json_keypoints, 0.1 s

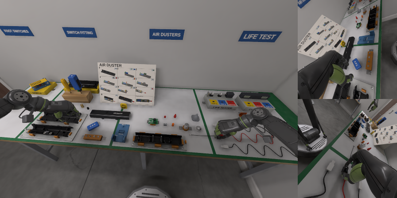R 438 -385 26, 2 0 -100, -1 100 0, 15, tips 15 26 124, 15 67 125, 7 44 74, -10 40 66, -22 39 59. L 421 442 141, 0 0 -100, -65 76 0, 18, tips 15 -24 124, 15 -70 125, 6 -43 74, -10 -40 66, -22 -39 60. Base. Camera 103 7 637, 71 5 -70, 7 -100 0
{"right": {"points": [436.0, -385.8, 145.6, 438.2, -402.6, 25.5, 437.9, -368.1, 25.7], "thumb": [15.1, 25.9, 124.1], "index": [15.1, 67.2, 125.2], "middle": [6.5, 43.6, 74.2], "ring": [-9.9, 40.2, 65.8], "little": [-21.6, 38.5, 59.4]}, "left": {"points": [421.4, 442.1, 260.8, 408.5, 456.8, 140.8, 433.1, 427.9, 140.7], "thumb": [14.7, -23.9, 123.9], "index": [15.4, -70.3, 125.3], "middle": [6.1, -43.3, 73.7], "ring": [-9.7, -40.0, 66.0], "little": [-21.7, -38.6, 59.6]}, "base": [0.0, 0.0, 0.000]}

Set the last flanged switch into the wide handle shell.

{"right": {"points": [435.3, -385.4, 141.2, 437.4, -403.0, 21.2, 437.1, -367.9, 21.2], "thumb": [15.1, 25.7, 124.2], "index": [14.7, 68.1, 125.4], "middle": [6.4, 43.6, 74.6], "ring": [-10.1, 40.2, 66.2], "little": [-21.4, 38.5, 59.4]}, "left": {"points": [421.3, 442.2, 260.8, 408.3, 457.0, 140.9, 433.0, 428.0, 140.7], "thumb": [14.8, -23.4, 124.0], "middle": [6.0, -43.4, 73.9], "ring": [-9.8, -39.9, 65.9], "little": [-21.6, -38.6, 59.7]}, "base": [0.0, 0.2, 0.000]}
